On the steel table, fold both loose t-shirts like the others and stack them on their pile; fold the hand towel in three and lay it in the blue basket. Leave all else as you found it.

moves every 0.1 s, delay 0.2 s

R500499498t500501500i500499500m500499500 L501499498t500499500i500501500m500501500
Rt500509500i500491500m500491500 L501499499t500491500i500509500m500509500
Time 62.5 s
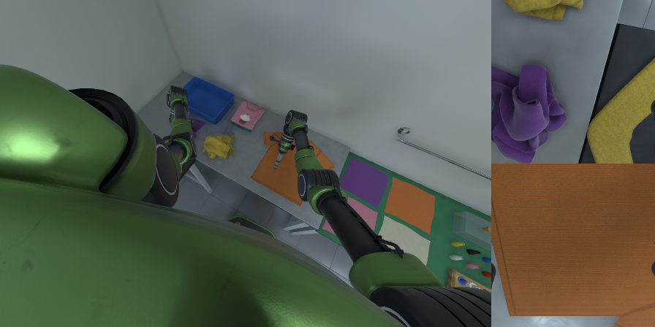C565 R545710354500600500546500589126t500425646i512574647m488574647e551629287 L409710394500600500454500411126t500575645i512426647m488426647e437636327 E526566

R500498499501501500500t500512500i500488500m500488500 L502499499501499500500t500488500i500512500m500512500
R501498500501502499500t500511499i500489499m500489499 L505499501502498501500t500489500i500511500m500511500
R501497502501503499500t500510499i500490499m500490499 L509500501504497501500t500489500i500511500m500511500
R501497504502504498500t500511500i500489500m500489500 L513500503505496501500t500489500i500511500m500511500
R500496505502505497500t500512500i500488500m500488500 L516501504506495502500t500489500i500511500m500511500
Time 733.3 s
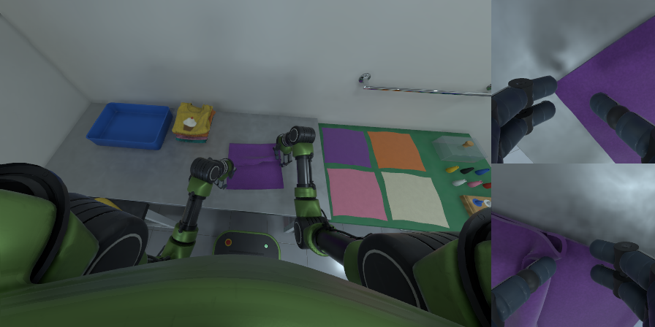C561 R540689354498598483548486413027t500477645i512522647m488521647e550654265 L475683326500600500566500575027t500523645i512479647m488478647e434655236 E505562

R500499501
hold
hold
Rt500499500
hold
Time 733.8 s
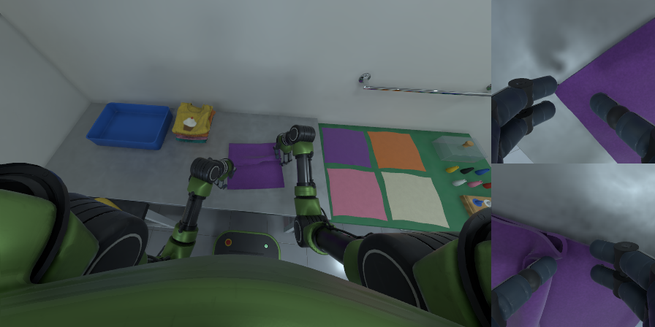C561 R540689355498598483548486413027t500478646i512522647m488521647e550654266 L475683326500600500566500575027t500523645i512479647m488478647e434655236 E505562

Rt500499499
R500499499
R500497499 L501500499
R500494499
R500491499 L501500499
R500488498 L502500499
R500485497 L503500500
R500484496 L503500500500499500500
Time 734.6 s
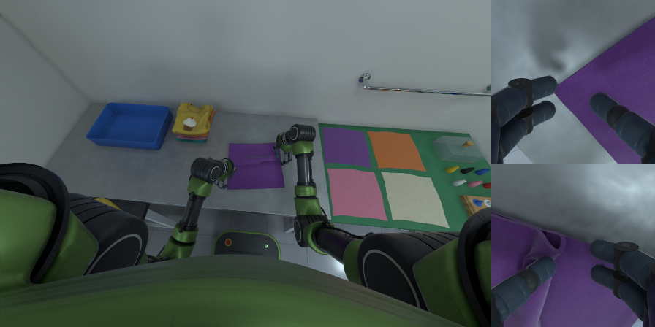C561 R540687355498598483548486413027t500477645i512522647m488521647e550654267 L475683326500600500566500575027t500523645i512479647m488478647e434655236 E505562

R499485493502500500500 L503500500
R498488485503499500500 L504501499
R497491475505499500500 L504501499
R496494467505499499500 L504501499
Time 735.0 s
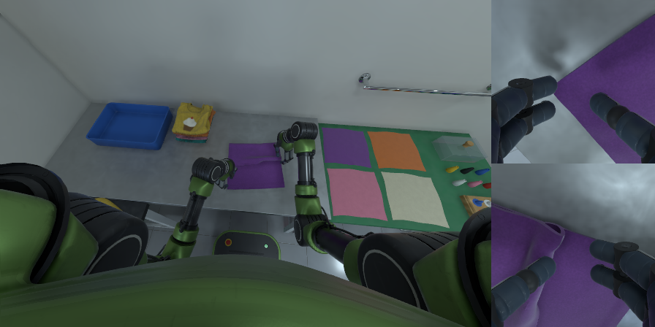C561 R540683354498599483548486413027t500477645i512522647m488521647e550654267 L476684326500600500566500575027t500523645i512479647m488478647e434655236 E505562

R496496463506499499500 L503500499500499500500
R496498462506498499500 L503500500
R496501464505498500500 L504501500
R497504466505497500500 L504501500
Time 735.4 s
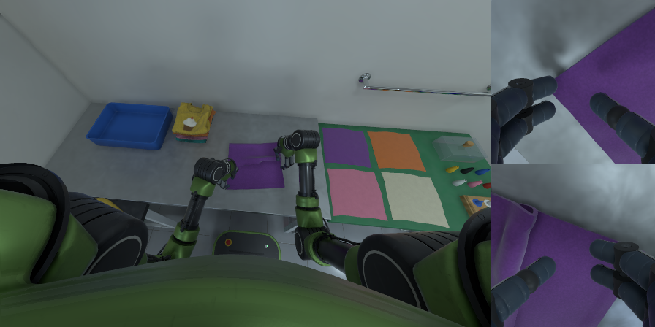C561 R539680344499600491549492413027t500477645i512522647m488521647e550656252 L477684326500600500565500576027t500523645i512479647m488478647e434655237 E505562

R497507469505497500500 L504501499
R497508472504498500500 L503501499500499500500
R497508477503498500500 L502500499
R498507483502499500500 L502500500
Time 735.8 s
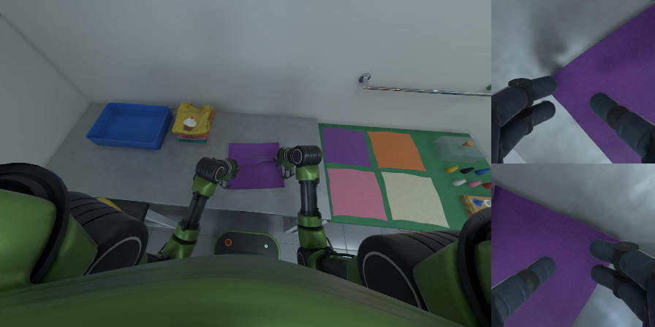C561 R538682332500600497552497414027t500477645i512522647m488521647e550657237 L478685326500600500565500576027t500523645i512479647m488478647e433656238 E505562

R499506488502499500500
R499504492
hold
hold
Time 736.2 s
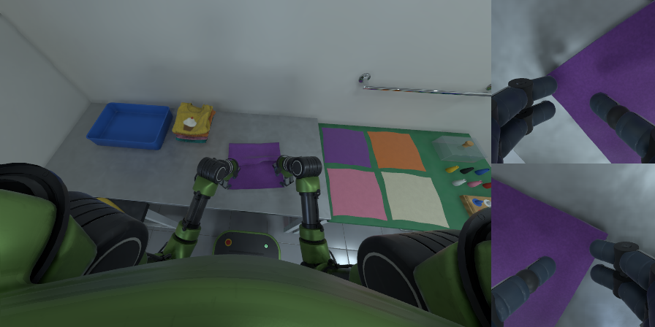C561 R537684328500600499553500415027t500477645i512522647m488521647e551657232 L479685327500600500564500577027t500523645i512479647m488478647e434656239 E505562

hold
R500501499 L500501499
R500503500 L500503499
R501507500 L500507499
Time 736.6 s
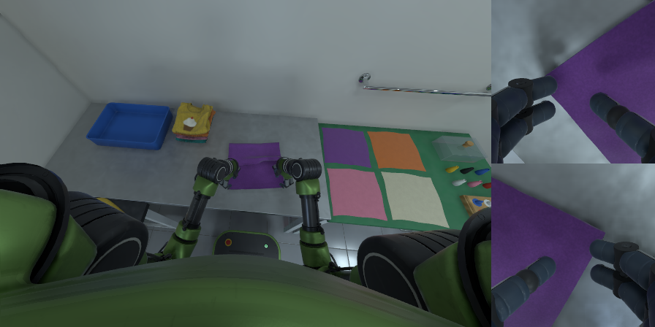C561 R537685327500600500553500415027t500477645i512522647m488521647e551656230 L479685327500600500564500577027t500523645i512479647m488478647e434656238 E505562

R501510500 L500510499
R501513500 L501513499
R501513501 L501514499
R501514501 L501514499
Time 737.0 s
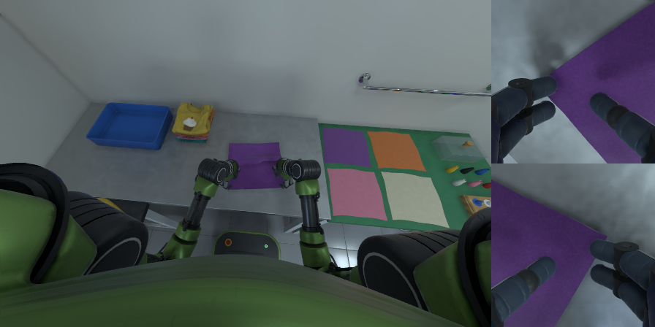C561 R537688327500600500553500415027t500477645i512522647m488521647e551656229 L479688327500600500564500577027t500523645i512479647m488478647e433655238 E505562

R501513501 L501513499
R500510500 L501510500
R500507500 L501507500
hold
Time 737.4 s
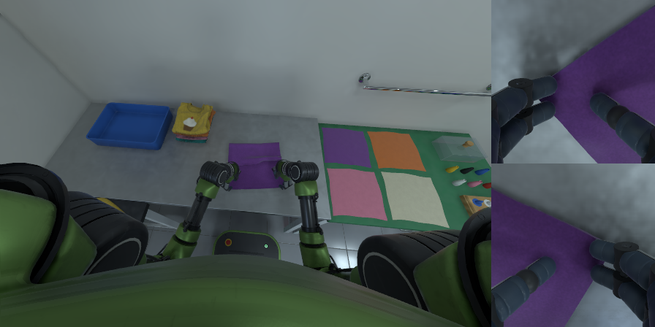C561 R537692327500600500553500415027t500477645i512522647m488521647e551656229 L480692326500600500564500577027t500523645i512479647m488478647e433655237 E505562

Rt500500501
Lt500501500
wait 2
Rt500505500i500496500m500496500 L500502499t500497501i500504500m500504500
Ri500495500m500495500 Li500505500m500505500
Rt500506500i500495500 Lt500496500i500505500
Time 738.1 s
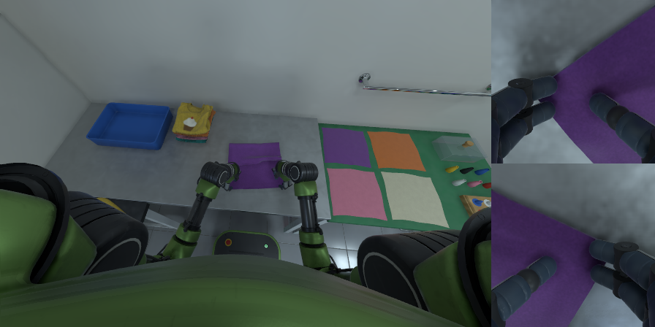C561 R537693328500600500553500415025t500478646i512521646m488521646e551656229 L480693327500600500564500577025t500522645i512479647m488479646e433655237 E505562

Rt500505500i500495500m500496500 Lt500495500i500505500m500504500
Rt500505500i500496500m500496500 Lt500494500i500505500m500504500
Rt500506499i500496500m500496500 Li500504500m500504500
Rt500506499i500496500m500496500 Lt500494499i500504500m500504500
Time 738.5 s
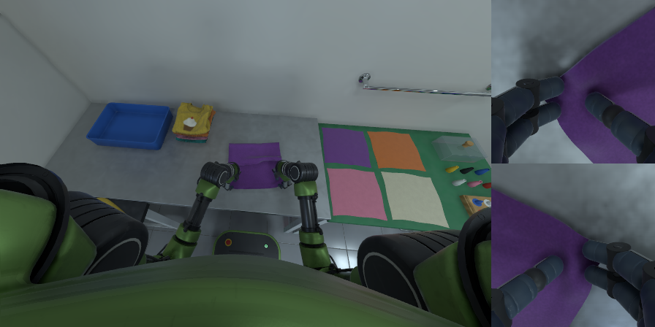C561 R537693328500600500553500415014t500484646i512515646m488515646e551656229 L480693327500600500564499577015t500517646i512486646m488484646e433655237 E505562

Ri500496500m500496500 Lt500496499i500504500m500504500
Rt500505500i500496500m500496500 Lt500500499i500504500m500504500
Ri500496500m500496500 Lt500501500i500504500m500504500
Rt500505500i500496501m500496501 Li500504500m500504500
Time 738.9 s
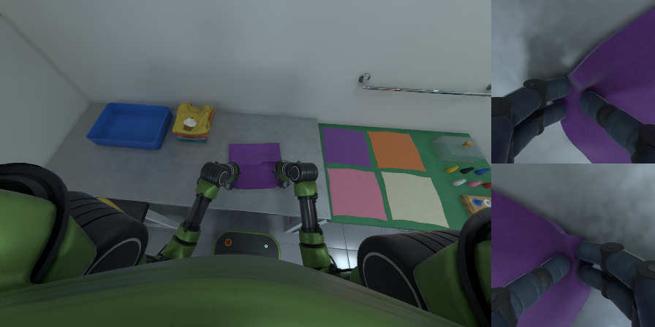C561 R537693328500600500553500415004t500489646i512510646m488510646e551656229 L480693327500600500564499577007t500514645i512491646m488490646e433655237 E505562

Rt500501499i500496500m500496500 Li500504500m500504500
Ri500494500m500495500 Li500504500m500504500
Rt500501499i500494499m500494499 Li500504500m500504500
Ri500494499m500494499 Li500504500m500504500
Rt500502499i500494499m500494499 Lm500504500
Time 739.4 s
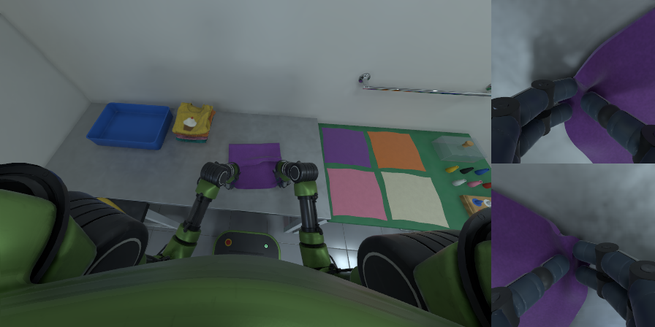C561 R537693328500600500553500415003t500487646i512507647m488507647e551656229 L480693327500600500564499577003t500515645i512496646m488494646e433655237 E505562

Ri500498499m500496499 Lm500504500
Rt500509496i500494497m500495497 Lt500496499m500502499
Rt500516493i500490495m500491495 Lt500490496i500506497m500505497
Rt500520491i500487494m500487494 Lt500485493i500510495m500509495
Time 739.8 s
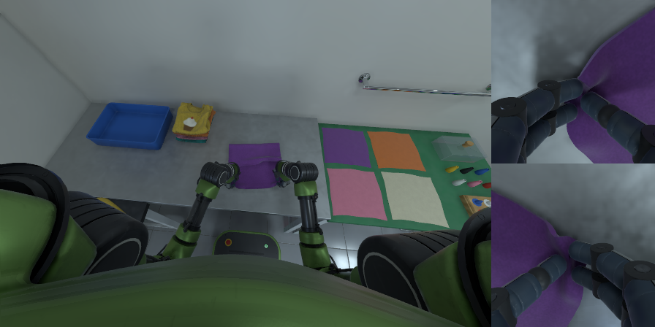C561 R537693328500600500553500415002t500486646i512505647m488505647e551656229 L480693327500600500564499577000t500515645i512499646m488498646e433655237 E505562

Lt500486494m500509495
Rm500489495 Li500508496
Rt500517492 L500500500m500507497
R500502500
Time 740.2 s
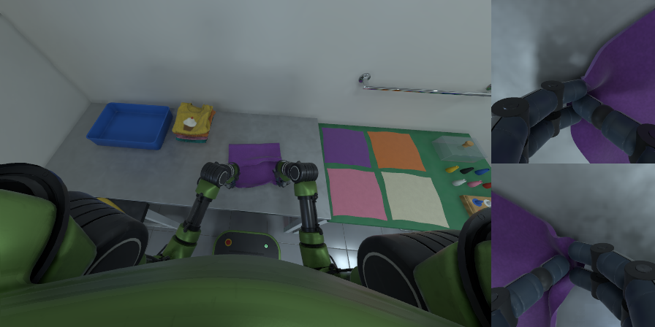C561 R537693328500600500553500415000t500488645i512505646m488503646e551656229 L480693327500600500564500577000t500508643i512502645m488501644e433655237 E505562

hold
Li500508496
L500501500
hold
R500502500 L501501501
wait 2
L500500500
hold
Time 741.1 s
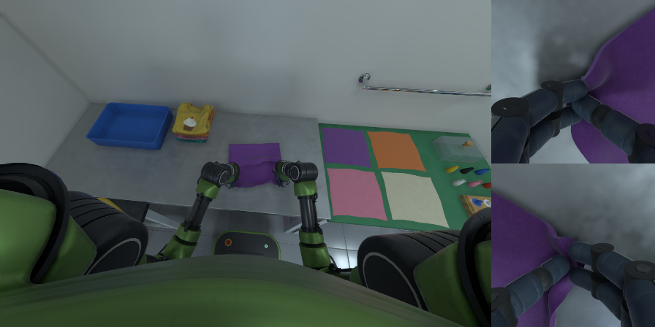C561 R537693328500600500553500415000t500488645i512505646m488503646e551656229 L480694327500600500564500577000t500508643i512502645m488501644e433655237 E505562

hold
R500500501 L500498500
R500497502 L499496501
R500492504500499500500 L499490503500501500500
R501487506 L498486505
R501483508500498500500 L498482506500502500500
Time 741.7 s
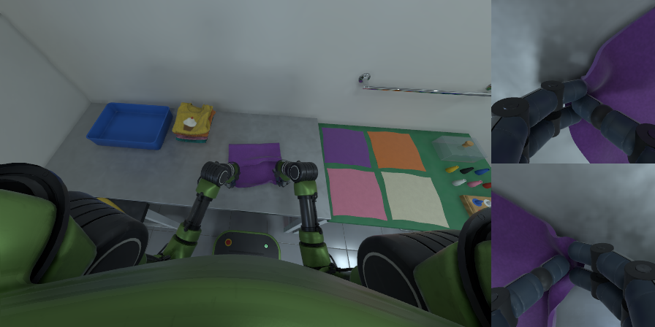C561 R537693328500600500553500415000t500488645i512505646m488503646e551656230 L480693327500600500564500577000t500508643i512502645m488501644e433655238 E505562

R501482508 L497481506
R500482508500498500500 L498480506500502500500
R500483507 L498481506
R500486506 L498485504
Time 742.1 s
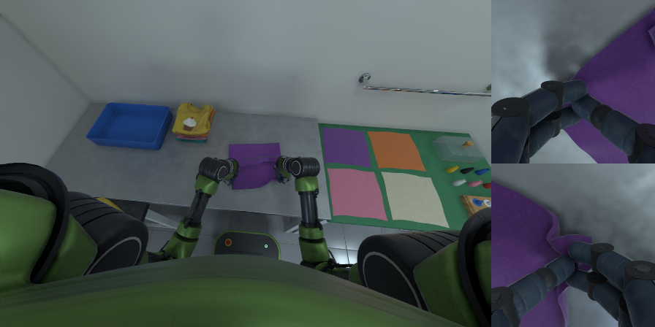C561 R537687331500600500555500416000t500492644i512505647m488500644e550657235 L479687329500600500566500575000t500508643i512502645m488501644e435656241 E505562

R501490504500499500500 L498489503500501500500
L499494501i500506496
hold
Lt500496499i500502499m500502499
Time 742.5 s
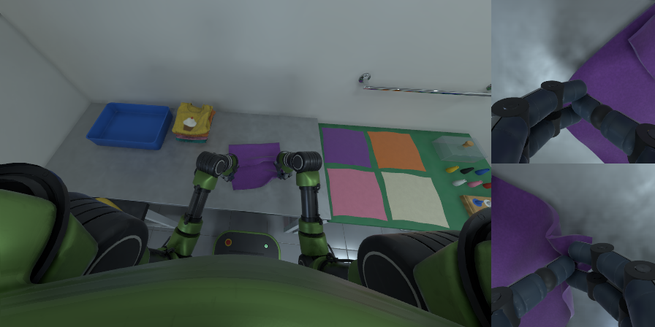C561 R538683333500600500556500417000t500492644i512505647m488500644e550657238 L479682331500600500567500574000t500508643i512502645m488501644e436656243 E505562

R500499499 Lt500502501i500497501m500498501
Lt500503501i500497501m500497501
hold
L501500499t500502501i500497501m500497501
L503500498t500506501i500491501m500490501
L506500496500501500500t500510501i500483501m500483501
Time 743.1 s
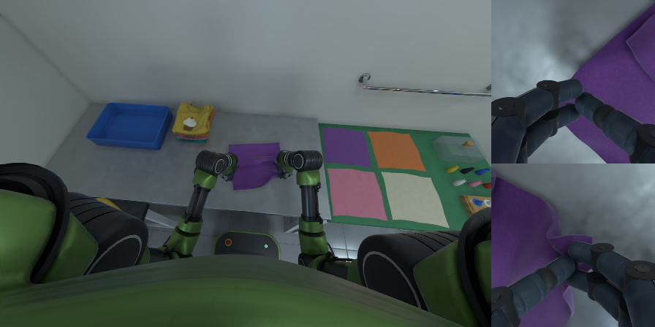C561 R538683333500600500556500417000t500492644i512505647m488500644e550657238 L479682331500600500567500574000t500511644i512498646m488498646e436656243 E505562

L509500495t500511501i500483501m500483501
L513502493500502500500t500507501
L516503492501502500500m500494500
L517505492500503500500i500497500
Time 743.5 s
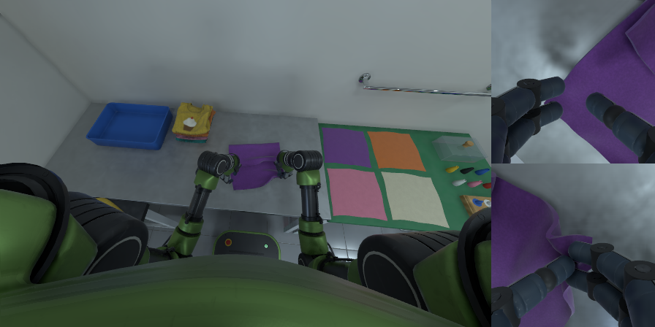C561 R538683333500600500556500417000t500492644i512505647m488500644e550657238 L481682330500600500568500574021t500521645i512483647m488483647e436656243 E505562

L517506492500503500500
L514508493500503500500
L510508495500503500500
L505510496
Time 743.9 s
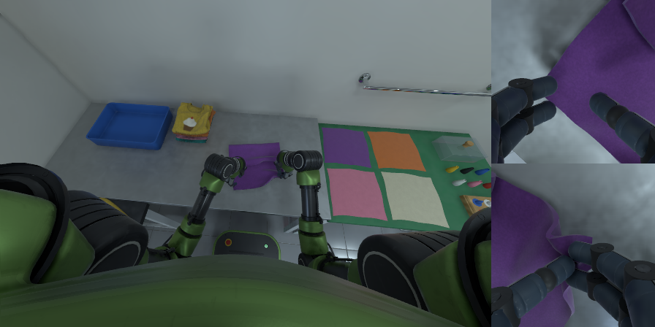C561 R538683333500600500556500417000t500492644i512505647m488500644e550657238 L487684327500600500570500571026t500522646i512478647m488479647e435656244 E505562

L502511498
L501513499
L500514499
L500514499
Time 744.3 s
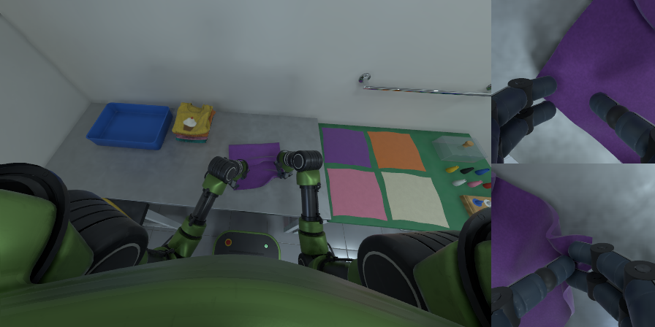C561 R538683333500600500556500417000t500492644i512505647m488500644e550657238 L488688327500600500572500570027t500522646i512478647m488479647e434656243 E505562

L500513499
L500510500
L500507500
L500504499
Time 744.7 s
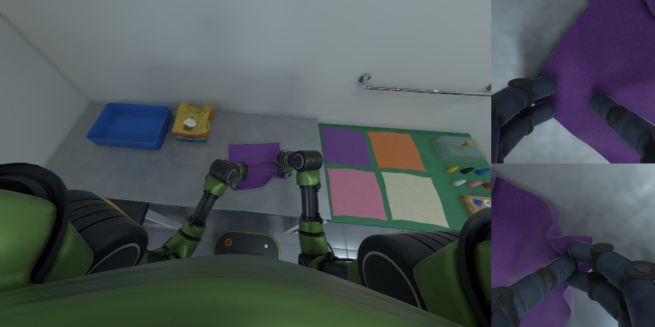C561 R538683333500600500556500417000t500492644i512505647m488500644e550657238 L489693327500600500572500570027t500522646i512478647m488479647e434656242 E505562

hold
Lt500501500
L499503499500501500500
hold
hold
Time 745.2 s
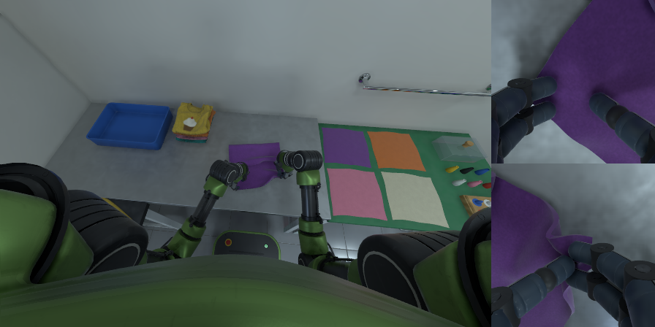C561 R538683333500600500556500417000t500492644i512505647m488500644e550657238 L489693327500600500572500570026t500522645i512478647m488479646e434656242 E505562

hold
Lt500497500i500504500m500503500
Lt500496500m500504500
Lt500496500i500504500m500504500
L500502499t500496500i500504500m500504500
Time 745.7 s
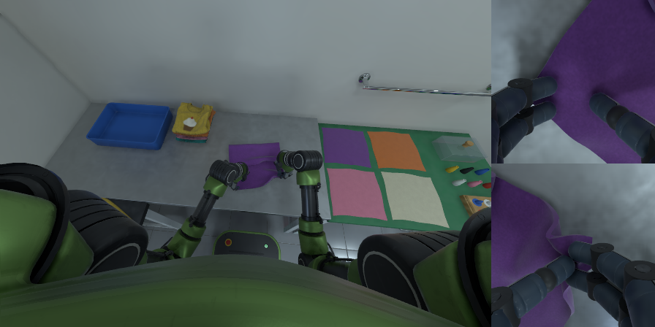C561 R538683334500600500556500417000t500492644i512505647m488500644e550657238 L489693327500600500572500569023t500521645i512480646m488480646e434656242 E505562

Lt500496501i500504501m500504501
Lt500496501i500504501m500504501
Lt500496500i500504500m500504500
Lt500494500i500505500m500505500
